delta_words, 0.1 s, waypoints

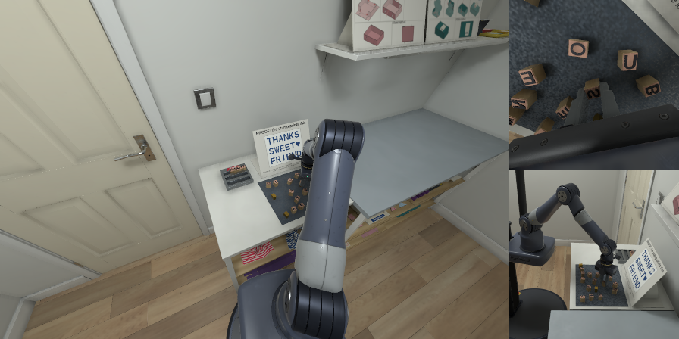R 250 673 586, 1 100 1, 25 -1 97, 21. Base. Camera 702, 0 70 71, 100 0 0

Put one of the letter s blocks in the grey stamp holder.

R left 2 up 24 tipaway 0 close 21 B500500500
